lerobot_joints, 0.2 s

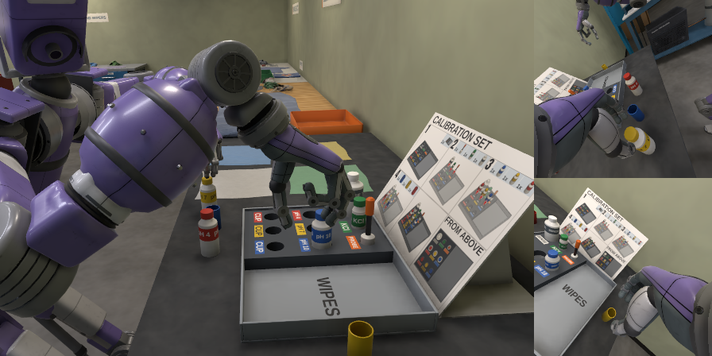R joints 96 59 -34 98 69 -91 17, 561 -324 233, 0 0 -100, 99 17 0, 44, tips 15 17 124, 24 76 125, 6 76 125, -10 40 66. L joints 110 83 -77 137 101 -57 -15, 362 185 130, 0 0 -100, -41 91 0, 45, tips 15 -17 125, 24 -77 125, 7 -77 126, -10 -40 66. Torso joints 390. Base. Camera 493 -816 480, 3 93 -36, 100 -4 -3
{"right_j1.pos": 95.8, "right_j2.pos": 59.0, "right_j3.pos": -34.4, "right_j4.pos": 98.4, "right_j5.pos": 68.9, "right_j6.pos": -90.7, "right_j7.pos": 16.7, "right_grip.pos": 45, "right_thumb_x.pos": 14.8, "right_thumb_y.pos": 17.2, "right_thumb_z.pos": 124.1, "right_index_x.pos": 24.0, "right_index_y.pos": 75.6, "right_index_z.pos": 125.0, "right_middle_x.pos": 6.4, "right_middle_y.pos": 76.1, "right_middle_z.pos": 125.5, "right_ring_x.pos": -10.3, "right_ring_y.pos": 39.8, "right_ring_z.pos": 65.6, "left_j1.pos": 110.5, "left_j2.pos": 83.3, "left_j3.pos": -77.4, "left_j4.pos": 136.7, "left_j5.pos": 100.9, "left_j6.pos": -57.5, "left_j7.pos": -15.0, "left_grip.pos": 47, "left_thumb_x.pos": 14.8, "left_thumb_y.pos": -17.0, "left_thumb_z.pos": 124.6, "left_index_x.pos": 23.8, "left_index_y.pos": -76.7, "left_index_z.pos": 125.4, "left_middle_x.pos": 6.5, "left_middle_y.pos": -76.8, "left_middle_z.pos": 125.5, "left_ring_x.pos": -9.9, "left_ring_y.pos": -40.1, "left_ring_z.pos": 65.8, "t1.pos": 389.7, "forward.pos": 0.0, "left.pos": 0.0, "turn_left.pos": 0.0}

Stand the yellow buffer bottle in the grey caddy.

{"right_j1.pos": 95.8, "right_j2.pos": 59.0, "right_j3.pos": -34.4, "right_j4.pos": 98.4, "right_j5.pos": 68.9, "right_j6.pos": -90.7, "right_j7.pos": 16.7, "right_grip.pos": 45, "right_thumb_x.pos": 14.9, "right_thumb_y.pos": 17.0, "right_thumb_z.pos": 124.1, "right_index_x.pos": 24.0, "right_index_y.pos": 75.5, "right_index_z.pos": 124.9, "right_middle_x.pos": 6.3, "right_middle_y.pos": 76.6, "right_middle_z.pos": 125.4, "right_ring_x.pos": -10.3, "right_ring_y.pos": 39.8, "right_ring_z.pos": 65.7, "left_j1.pos": 108.0, "left_j2.pos": 83.4, "left_j3.pos": -78.8, "left_j4.pos": 136.8, "left_j5.pos": 98.2, "left_j6.pos": -55.0, "left_j7.pos": -15.5, "left_grip.pos": 47, "left_thumb_x.pos": 14.9, "left_thumb_y.pos": -16.6, "left_thumb_z.pos": 124.6, "left_index_x.pos": 23.8, "left_index_y.pos": -76.0, "left_index_z.pos": 125.4, "left_middle_x.pos": 6.6, "left_middle_y.pos": -76.0, "left_middle_z.pos": 125.5, "left_ring_x.pos": -10.0, "left_ring_y.pos": -40.2, "left_ring_z.pos": 65.2, "t1.pos": 389.7, "forward.pos": 0.1, "left.pos": 0.0, "turn_left.pos": 0.0}
